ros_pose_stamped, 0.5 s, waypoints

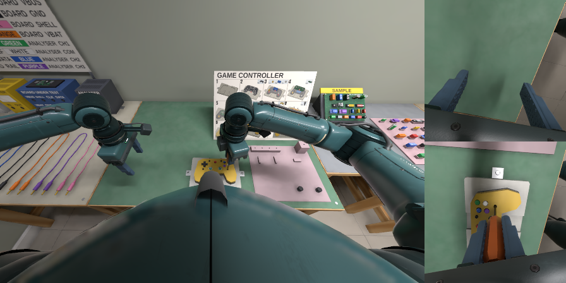R 363 -63 118, 0 0 -100, -96 -27 0, 19. L 349 256 128, 0 0 -100, -100 2 0, 74. Base. Head 0 52. Camera 105 0 535, 62 0 -78, -1 -100 0
right_pose: {position: {x: 0.3633, y: -0.0627, z: 0.1178}, orientation: {x: -0.797, y: 0.604, z: -0.002, w: 0.000}}
right_gripper: {position: 0.0195}
left_pose: {position: {x: 0.3492, y: 0.2562, z: 0.1275}, orientation: {x: -0.701, y: 0.713, z: -0.001, w: 0.001}}
left_gripper: {position: 0.0743}
base: {forward: 0.0000, left: 0.0000, turn_left: 0.000}
head: {pan: -0.006, tilt: 0.900}

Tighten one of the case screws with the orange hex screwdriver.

right_pose: {position: {x: 0.3632, y: -0.0628, z: 0.1211}, orientation: {x: -0.845, y: 0.534, z: -0.002, w: 0.000}}
right_gripper: {position: 0.0000}
left_pose: {position: {x: 0.3490, y: 0.2560, z: 0.1278}, orientation: {x: -0.701, y: 0.713, z: -0.001, w: 0.001}}
base: {forward: 0.0001, left: 0.0000, turn_left: 0.000}
